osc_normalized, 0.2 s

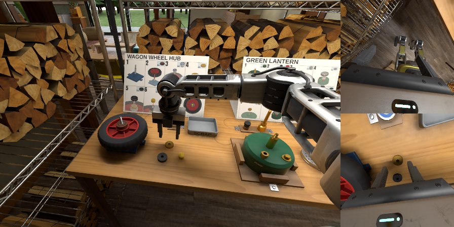R 495 -196 61, 1 1 -100, -52 -85 -1, 54. L 257 224 311, 0 0 -100, 0 -100 0, 110. Base. Head -24 37. Camera 119 -35 474, 73 -32 -60, -40 -91 0

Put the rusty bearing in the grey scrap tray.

[0.036, 0.056, 0.291, 0.000, 0.000, 0.000, 0.02, 0.000, 0.000, 0.000, 0.000, 0.000, 0.000, -1.00, 0.000, 0.000, 0.000, 0.000, 0.000]
